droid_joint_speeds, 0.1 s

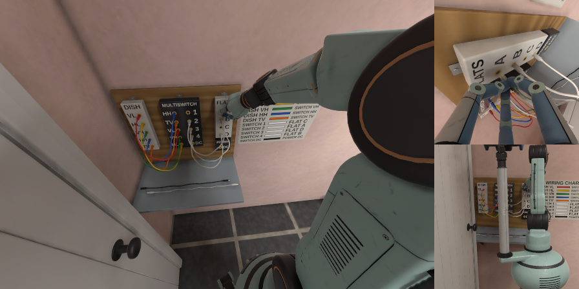R joints 21 -1 112 57 33 144, 533 -83 1211, 72 19 -67, -66 48 -57, 0, tips 0 -3 143, 9 3 145, -9 3 145. Torso joints 288. Base. Head -25 43. Camera 46 175 1544, 66 -31 -69, -42 -91 0

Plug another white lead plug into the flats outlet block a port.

[-0.01, 0.05, -0.06, 0.03, 0.00, -0.06, 0.75, 0.000, 0.000, 0.000, 0.000, 0.000, 0.000, 0.000, 0.000, 0.000, 0.000, 0.000, 0.000, 0.00, 0.00, 0.00]
